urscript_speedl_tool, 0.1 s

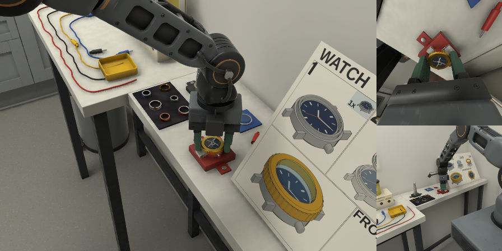R 54 537 554, 0 100 0, 100 0 -6, 47. Camera 578, 1 67 75, 100 -1 0

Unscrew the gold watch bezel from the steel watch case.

speedl(in_tool([0.000, 0.000, 0.000, 0.00, -0.01, -2.15]), a=5)
rq_move(154)
